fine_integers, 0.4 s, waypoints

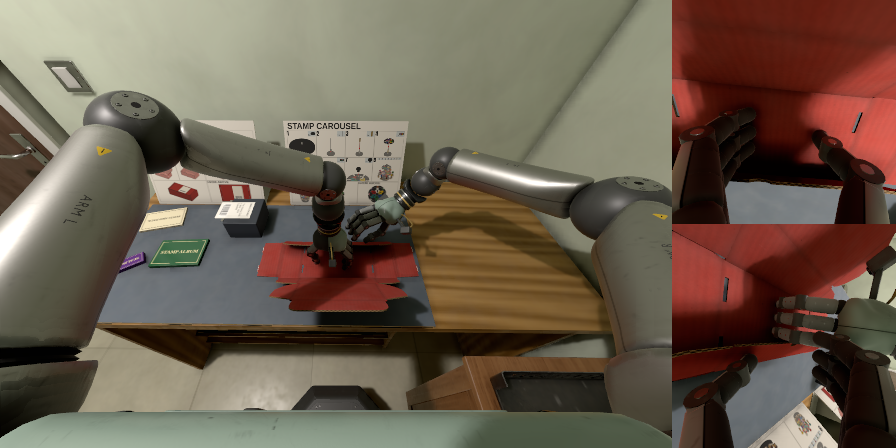R 557 -76 87, -25 71 -65, -23 61 76, 63, tips 0 -40 145, 23 41 147, 0 41 147, -23 41 147. L 506 15 29, 0 -1 -100, -2 100 -1, 64, tips 0 42 145, 23 -40 147, 0 -40 147, -23 -42 147. Base. Head 0 48. Camera 131 -1 611, 67 0 -74, 0 -100 0
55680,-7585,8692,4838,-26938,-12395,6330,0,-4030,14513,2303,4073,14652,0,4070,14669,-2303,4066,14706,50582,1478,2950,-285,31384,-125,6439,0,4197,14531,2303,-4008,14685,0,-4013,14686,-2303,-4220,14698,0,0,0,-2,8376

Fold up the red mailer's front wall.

59442,-8520,8693,4692,-26799,-12373,6533,0,-4130,14513,2303,4106,14654,0,4103,14671,-2303,4098,14709,50397,1643,1637,-281,31432,261,4946,0,3954,14492,2303,-3948,14830,0,-3922,14735,-2303,-4742,14699,12,-14,-2,-7,8377
